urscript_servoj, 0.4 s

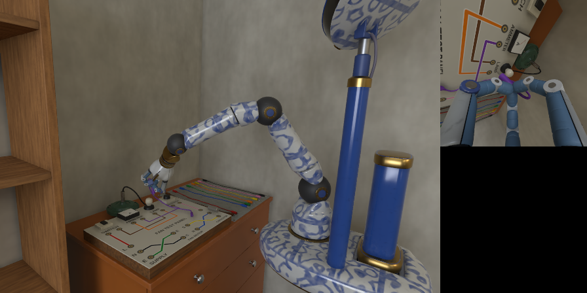R joints -44 30 -9 90 -39 38 70, 614 278 1089, 63 -9 -77, 76 -8 64, 2, tips 0 -9 130, 8 2 133, -9 2 133. Torso joints 573. Base. Camera -158 940 1439, 55 -81 -18, -82 -57 4
servoj([-0.7662, 0.5158, -0.1590, 1.5688, -0.6814, 0.6614, 1.2225])
rq_move(252)
set_thumb([0.000, -0.009, 0.130])
set_index([0.008, 0.002, 0.133])
set_middle([-0.009, 0.002, 0.133])
set_torso([0.573])
set_base([0.000, 0.000, 0.0000])

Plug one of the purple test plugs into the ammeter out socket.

servoj([-0.8550, 0.7425, -0.2975, 1.4958, -0.8092, 0.5151, 1.4885])
rq_move(255)
set_thumb([0.000, -0.008, 0.130])
set_index([-0.001, -0.001, 0.127])
set_middle([0.001, -0.001, 0.127])
set_base([0.000, 0.000, -0.0002])
